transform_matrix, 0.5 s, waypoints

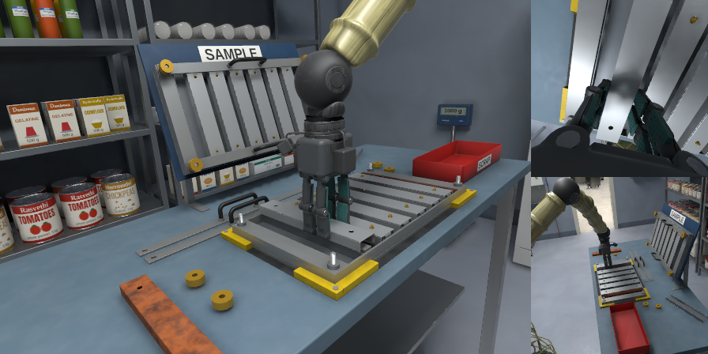R 753 1 53, 1 0 -100, -35 -93 0, 39. Base. Camera 577 499 295, 48 -83 -29, -87 -48 -8
matrix: 0.935 -0.355 0.007 0.753 -0.355 -0.935 0.002 0.001 0.006 -0.004 -1.000 0.053; gripper: 0.039
base: 0.000 0.000 0.000

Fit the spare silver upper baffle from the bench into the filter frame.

matrix: 0.935 -0.355 0.007 0.754 -0.355 -0.935 0.002 0.002 0.006 -0.004 -1.000 0.040; gripper: 0.030
base: 0.000 0.000 0.001
